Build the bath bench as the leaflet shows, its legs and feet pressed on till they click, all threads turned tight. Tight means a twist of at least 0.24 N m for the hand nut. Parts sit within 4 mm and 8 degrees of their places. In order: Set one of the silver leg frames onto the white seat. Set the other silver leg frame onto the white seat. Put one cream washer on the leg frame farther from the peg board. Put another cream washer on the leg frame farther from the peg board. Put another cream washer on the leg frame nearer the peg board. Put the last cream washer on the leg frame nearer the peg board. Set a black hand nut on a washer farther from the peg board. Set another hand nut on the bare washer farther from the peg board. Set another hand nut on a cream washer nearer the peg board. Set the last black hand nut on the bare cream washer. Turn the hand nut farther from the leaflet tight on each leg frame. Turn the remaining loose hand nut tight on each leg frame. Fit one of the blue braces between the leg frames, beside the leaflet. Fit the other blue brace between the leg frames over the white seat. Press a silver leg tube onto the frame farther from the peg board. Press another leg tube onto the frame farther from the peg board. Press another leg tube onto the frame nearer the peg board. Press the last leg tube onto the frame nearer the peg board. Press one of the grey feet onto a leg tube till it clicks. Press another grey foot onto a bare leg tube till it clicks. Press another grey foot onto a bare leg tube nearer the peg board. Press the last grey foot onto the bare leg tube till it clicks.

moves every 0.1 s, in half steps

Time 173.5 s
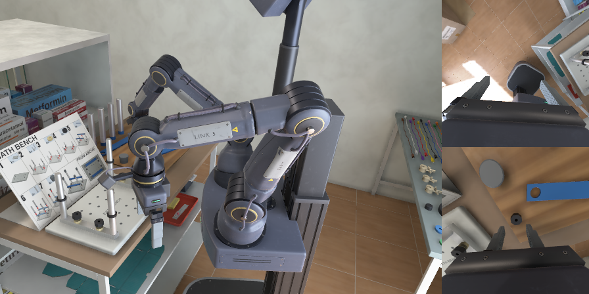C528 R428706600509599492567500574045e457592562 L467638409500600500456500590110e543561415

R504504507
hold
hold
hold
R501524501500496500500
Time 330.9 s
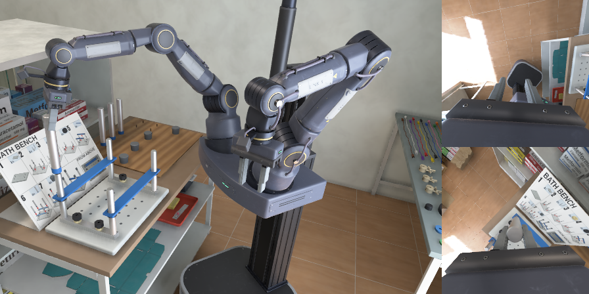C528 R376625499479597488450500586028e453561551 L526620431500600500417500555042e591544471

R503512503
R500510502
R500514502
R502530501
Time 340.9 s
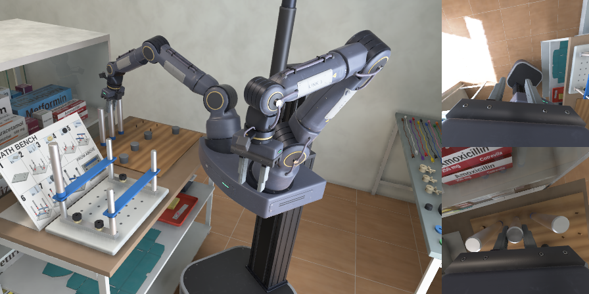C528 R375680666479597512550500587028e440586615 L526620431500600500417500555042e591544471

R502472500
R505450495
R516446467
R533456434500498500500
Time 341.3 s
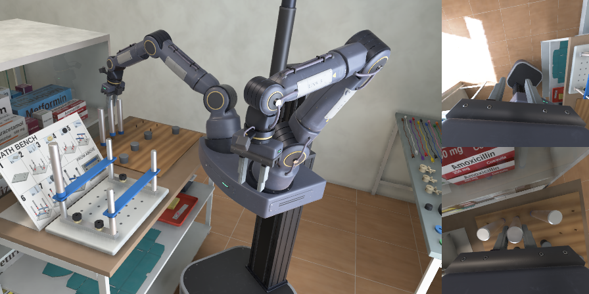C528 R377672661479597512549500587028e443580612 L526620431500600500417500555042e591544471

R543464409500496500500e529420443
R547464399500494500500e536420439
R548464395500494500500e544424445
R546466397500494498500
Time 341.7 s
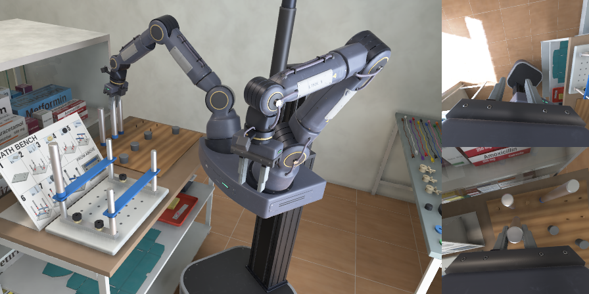C528 R386665641478597511546500589028e450564601 L526620431500600500417500555042e591544471

R546466396500492498500
R546466396500490500500
R544466396500488500500
R543466394500488500500
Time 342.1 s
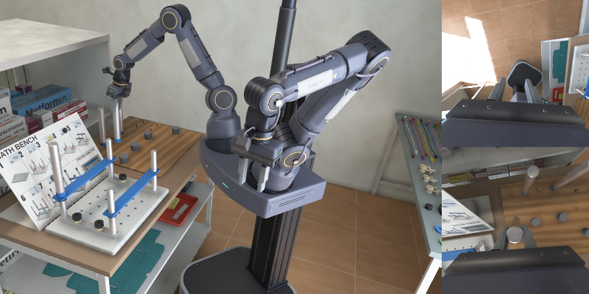C528 R395659619477597510539500592028e461551593 L526620431500600500417500555042e591544471

R541464395500488498500
R541466395500488498500
R539466395500486498500
R539466395498484500500
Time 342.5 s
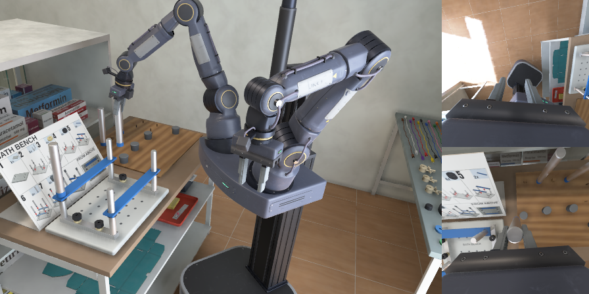C528 R403652597477597508530499595028e473544588 L526620431500600500417500555042e591544471

R537464394498482500500
R536464392500482500500
R532464393500480500500
R531464393500480500500
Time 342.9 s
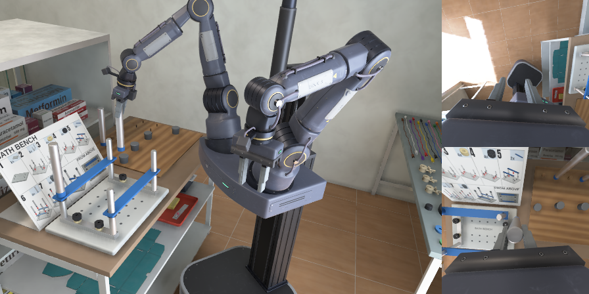C528 R410644575476597505517500599028e483540589 L526620431500600500417500555042e591544471

R529464394500478498500
R526464392500478498500
R526464390498476500500
R525464388498476500500
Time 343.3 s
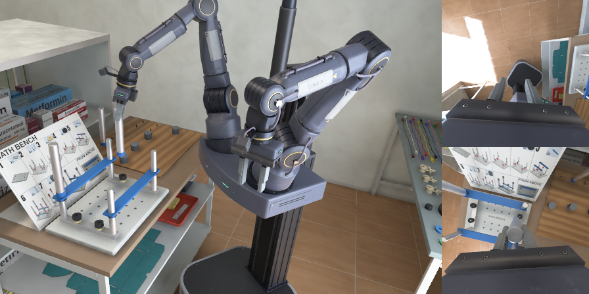C528 R415637552476597501501500600028e486539588 L526620431500600500417500555042e591544471

R521464389500476500500
R518464386500476500500
R516466391498478500500
R514466391498478500500
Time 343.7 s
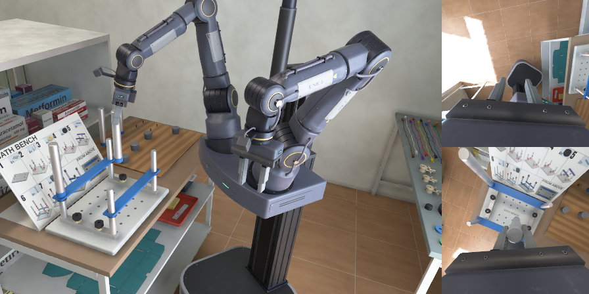C528 R418630529476597497485500599028e484539580 L526620431500600500417500555042e591544471

R513466389498480500500
R513468389500482500500
R513468387500484500500
R511472390500486500500
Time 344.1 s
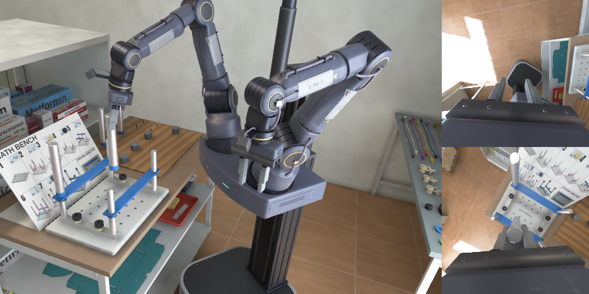C528 R421624505477597494472499596028e482540568 L526620431500600500417500555042e591544471

R512474394498488500500
R513478398498490500500
R511484413498494500500e498518435
R507492432498496500500
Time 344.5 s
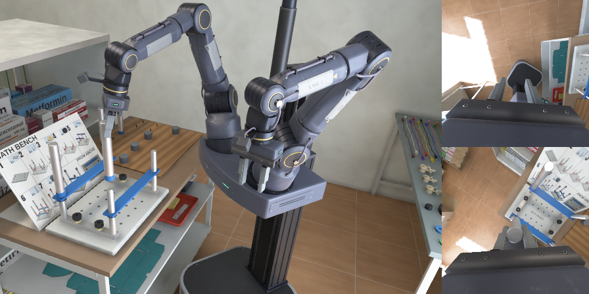C528 R423620485478597492467500594028e480544553 L526620431500600500417500555042e591544471

R505506464
R501516489
R501518504500500500500
R499514504
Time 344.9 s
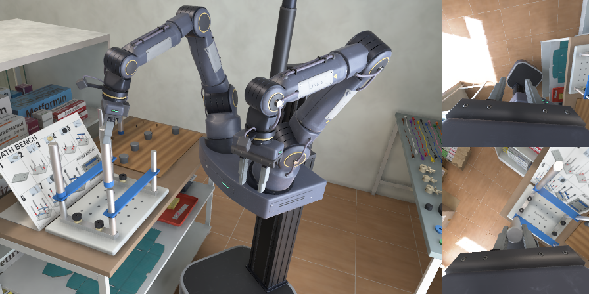C528 R423623482478597492466500594028e480546549 L526620431500600500417500555042e591544471

R501508504
hold
hold
R500498502
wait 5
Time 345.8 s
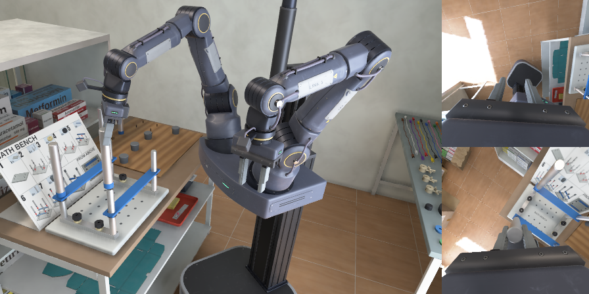C528 R423624482478597492466500594028e480546548 L526620431500600500417500555042e591544471

R501504504
R503510505
R503512505
R503510505
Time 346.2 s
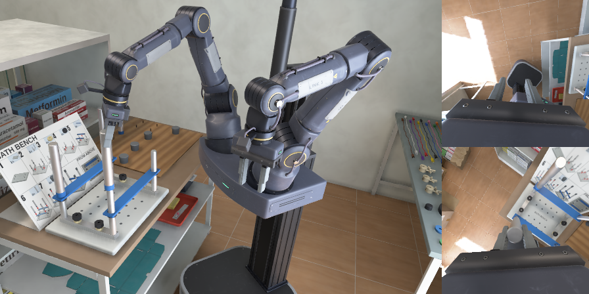C528 R423626482478597492466500594028e479546548 L526620431500600500417500555042e591544471

R501510504
R500514502
R500532502
R500550502
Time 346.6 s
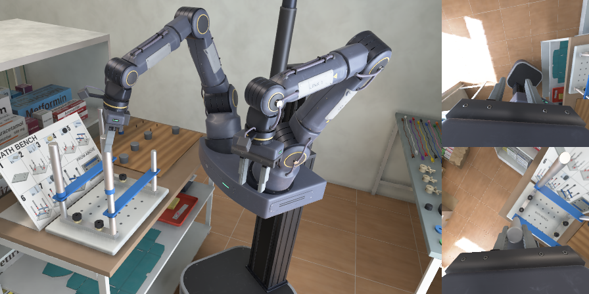C528 R423632482478597492466500594028e479547547 L526620431500600500417500555042e591544471

R500560502
R500558502
R500560502
R500558502
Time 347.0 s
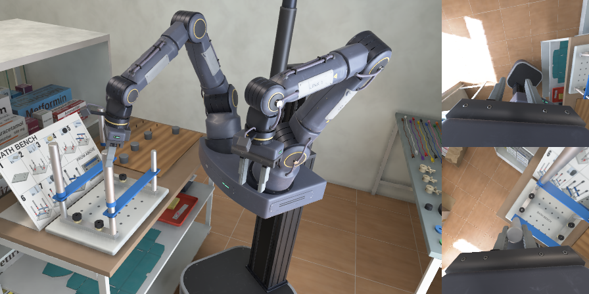C528 R423644482478597492466500594028e477549543 L526620431500600500417500555042e591544471

R500550502
R500538502
R500526502
R500532502
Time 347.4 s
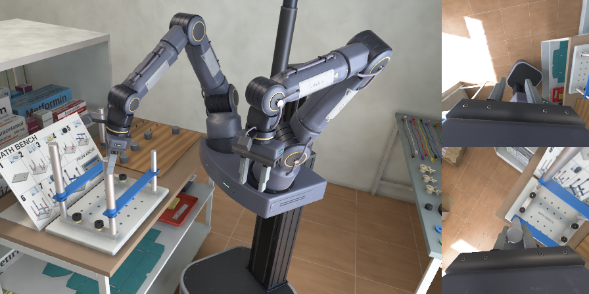C528 R424649482477597492466500594028e476551541 L526620431500600500417500555042e591544471

R500534502
R500532502
R500518502
R500504502
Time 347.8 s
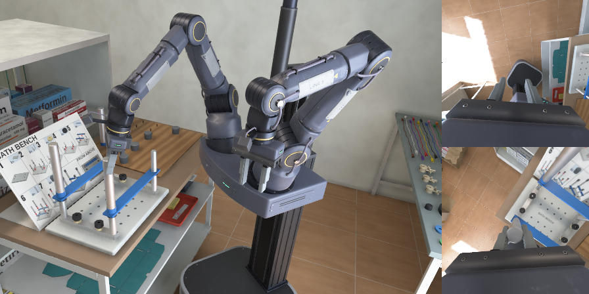C528 R423649482476597491466500594028e476551541 L526620431500600500417500555042e591544471

R500496502 L498498500
R500492502
hold
hold
hold
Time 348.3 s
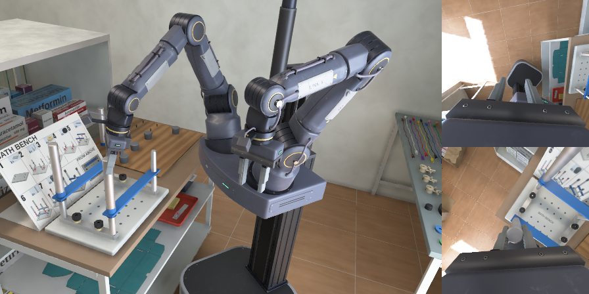C528 R423649482477597492466500594028e476551541 L526620431500600500417500555042e591544471

R503498503500500500500
hold
hold
R500498502
R500498502500500500524
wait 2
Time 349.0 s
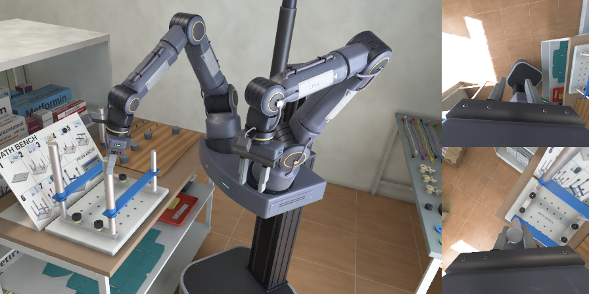C528 R423649482477597492466500594028e476551541 L526620431500600500417500555042e591544471

hold
hold
hold
R503498503
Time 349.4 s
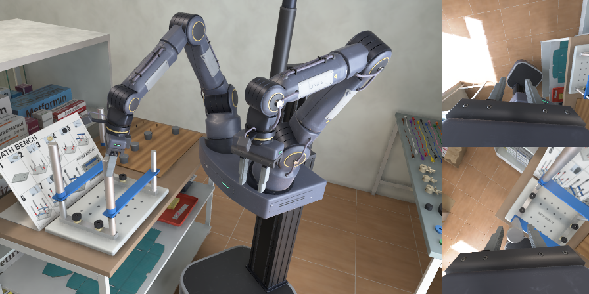C528 R423649482476597492466500594052e476551541 L526620431500600500417500555042e591544471

R503476503500500498500
R500448502
R500434502
R501434504
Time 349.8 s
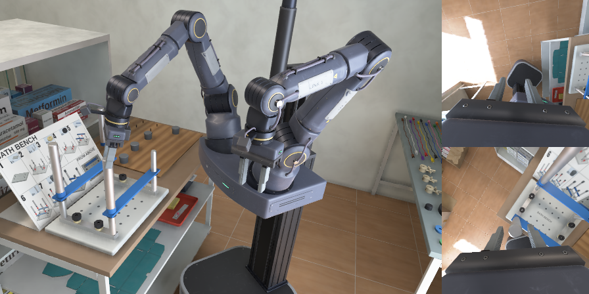C528 R423640482477597491466500594052e477548545 L526620431500600500417500555042e591544471

R503444528502502500500
R503450561502508500500
R501462593500510500500
R497470608500512500500
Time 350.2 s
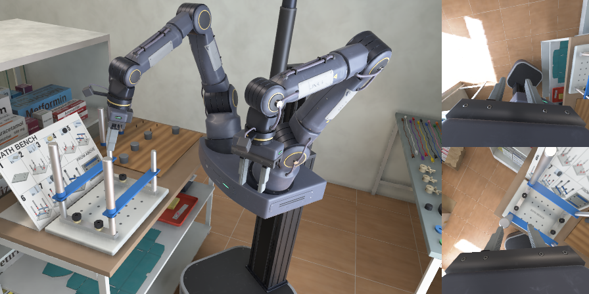C528 R424630493477597493470500595052e481543555 L526620431500600500417500555042e591544471

R492482614500512500500
R490490614500510500500
R488496616500510500500
R486500617502510500500
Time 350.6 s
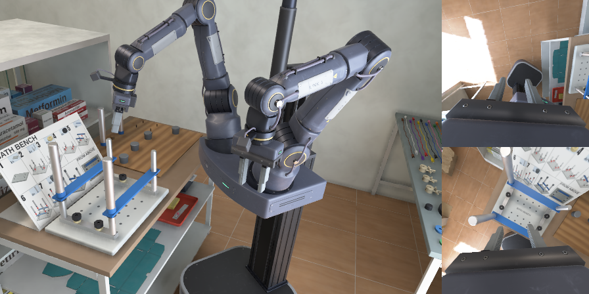C528 R422628516476597494477500597052e484539572 L526620431500600500417500555042e591544471

R484504616502508500500
R483508612500508500500
R482512614500510500500
R479512611500510500500
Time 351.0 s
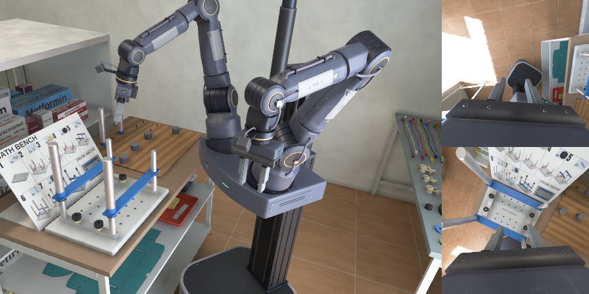C528 R418629539476597496484500599052e486539587 L526620431500600500417500555042e591544471

R479514611500508500500
R478516609502508500500
R477518611502510500500
R474520610500510500500
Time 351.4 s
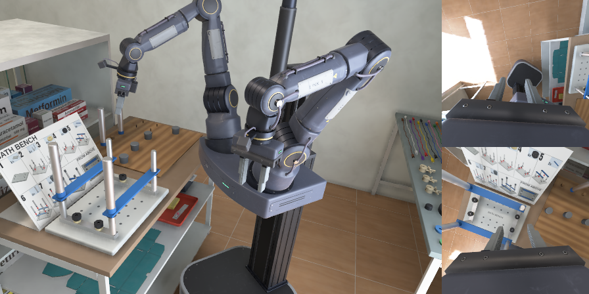C528 R413633562477597497490500600052e489540595 L526620431500600500417500555042e591544471

R475522612500512502500
R474522610500512502500
R474522608500512500500
R474522608502512500500
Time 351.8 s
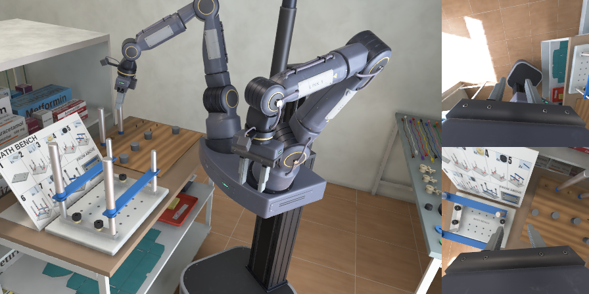C528 R407638584476597499498501600052e487540596 L526620431500600500417500555042e591544471

R472524608502514500500
R472524608500516500500
R472524608500516502500
R472524608500518502500
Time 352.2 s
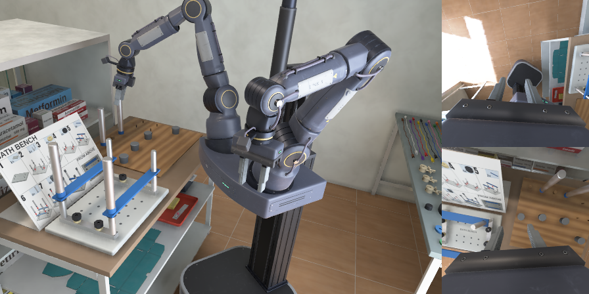C528 R401643607476597502509500600052e479542593 L526620431500600500417500555042e591544471

R472524608500518502500
R472524608500520500500
R472524608502522500500
R471524606502524500500
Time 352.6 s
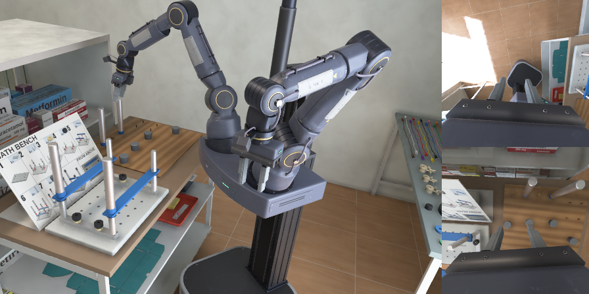C528 R395648629477597505523500597052e466549594 L526620431500600500417500555042e591544471

R470522609500526502500e434550517
R472520608500528502500
R474520610500530502500
R474520608500532500500
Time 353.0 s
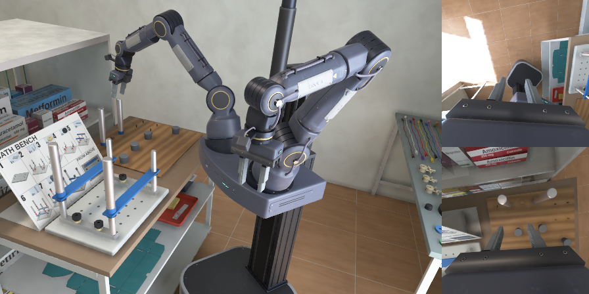C528 R389653652478597510542500591052e453560599 L526620431500600500417500555042e591544471

R477518603500530500500
R478518599502530501500
R483518587502524501500
R489516569500516502500
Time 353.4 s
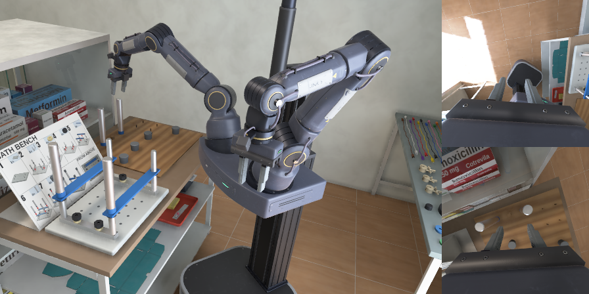C528 R384657672481597514560500580052e444575608 L526620431500600500417500555042e591544471

R493514553500510502500
R494510541500506502500
R494510533
R496508526500502500500
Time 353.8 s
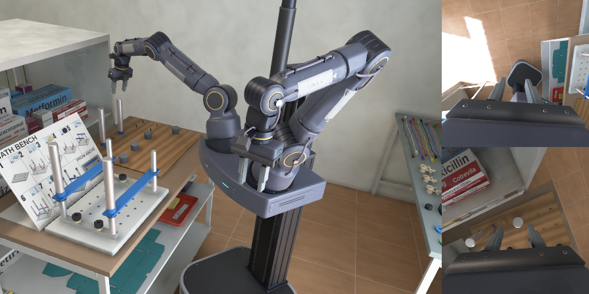C528 R382660682481597515564500577052e442584615 L526620431500600500417500555042e591544471

R498504517
hold
R502498500
hold
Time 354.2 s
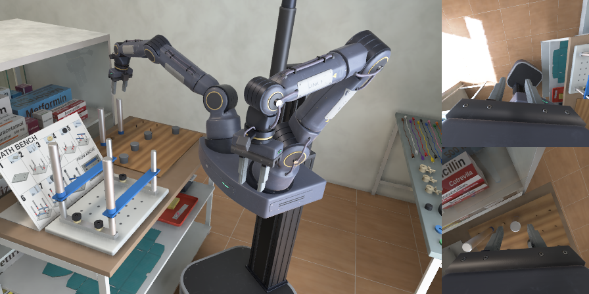C528 R382661684482597515564500577052e442586617 L526620431500600500417500555042e591544471

hold
hold
R503524497
R505552495
R505564495
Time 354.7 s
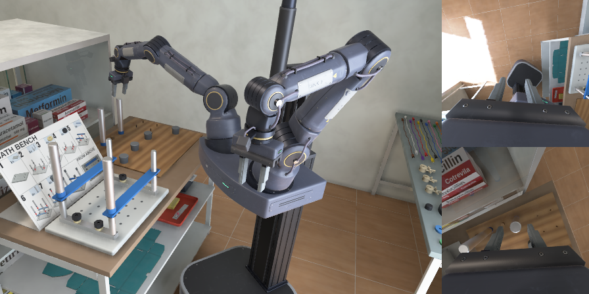C528 R382667683482597515564500577052e441588617 L526620431500600500417500555042e591544471

R504556499
R504554501
R504550501
R502532500
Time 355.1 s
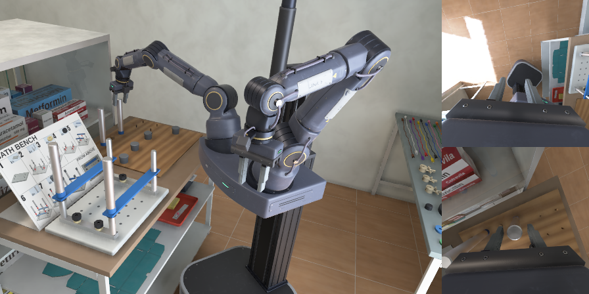C528 R382678684482597515564500577052e439593618 L526620431500600500417500555042e591544471

R501510498
R501498498
hold
R502498500500500500460
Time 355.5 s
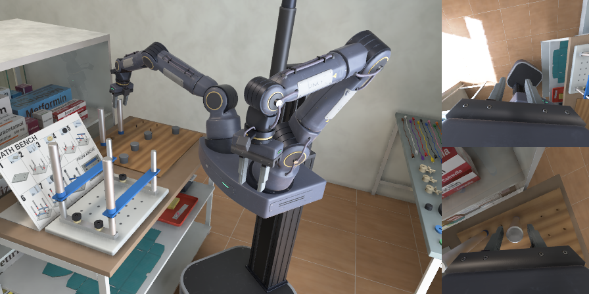C528 R382680683482597515564500577052e439594618 L526620431500600500417500555042e591544471

R502498500500500500460
R502498500500500500460
R502496500
hold
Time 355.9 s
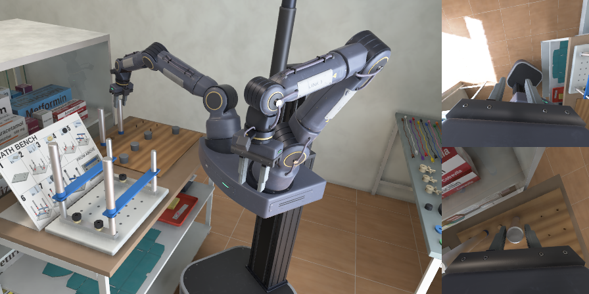C528 R382680683482597515564500577032e439594618 L526620431500600500417500555042e591544471

R504496499500500500461
hold
hold
R502494500
R502472500
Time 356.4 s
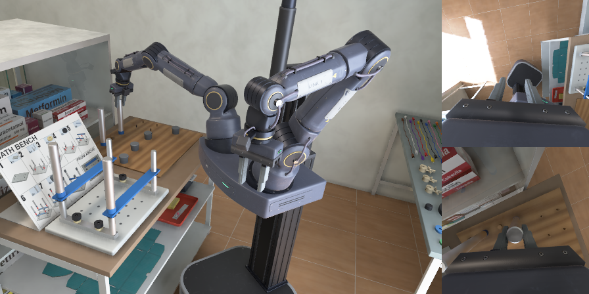C528 R382680683482597515564500577028e439594618 L526620431500600500417500555042e591544471

R503450495
R506440467
R513444437e506426443
R515444412
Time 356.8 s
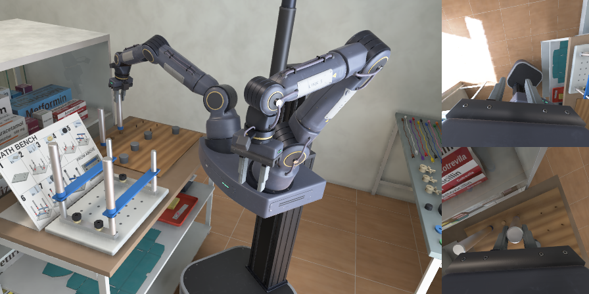C528 R383670677482597515564500577028e440584612 L526620431500600500417500555042e591544471

R517446403
R516446401500500500500
R518446402
R518446402
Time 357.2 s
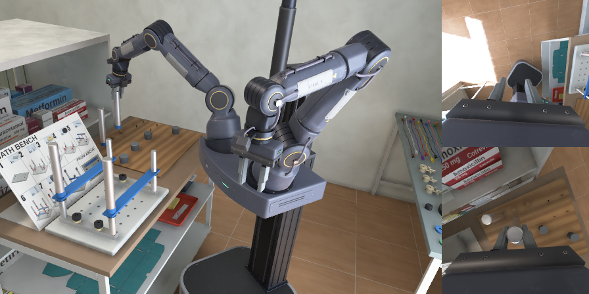C528 R386659657481597516564500577028e446567598 L526620431500600500417500555042e591544471

R516446399
R516446401
R517446403
R515446403
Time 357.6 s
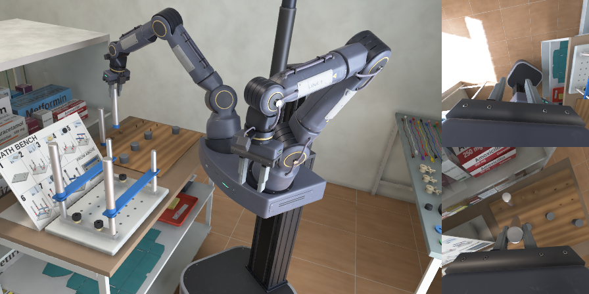C528 R389648637481597516564500577028e456555587 L526620431500600500417500555042e591544471

R514446400e549460450
R516446401
R516448401
R516448401
